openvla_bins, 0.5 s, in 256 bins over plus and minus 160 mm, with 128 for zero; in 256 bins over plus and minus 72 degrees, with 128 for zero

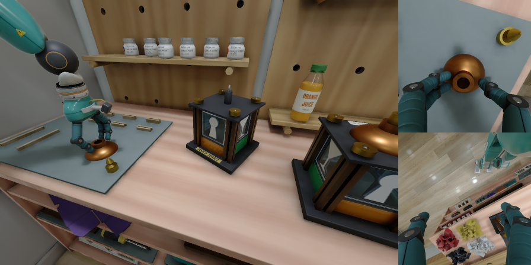R 345 51 -211, 0 85 53, -71 -38 60, 126, tips 0 -75 146, 12 74 147, -12 74 147. L -320 29 460, 0 84 54, -9 54 -84, 49, tips 0 33 145, 12 -32 147, -12 -32 146. Base. Head 45 32. Camera 317, 0 -85 -53

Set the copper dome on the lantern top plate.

128 128 128 128 128 128 255 128 128 128 128 128 128 128 128 128 128 128 128 128 128 128 77 128 123 128 128 133 128 128 133 128 128 128 128 128 128
